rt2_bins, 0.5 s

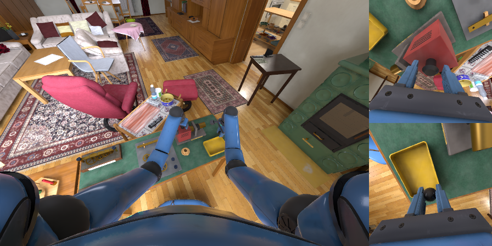R 582 -257 121, -1 4 -100, 97 23 0, 26. L 623 12 163, 31 -14 -94, 40 92 0, 56. Base. Camera 105 -1 868, 61 0 -79, 0 -100 0

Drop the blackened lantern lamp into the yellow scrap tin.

0 114 138 115 67 111 138 255 99 148 179 128 128 128 104 128 128 128
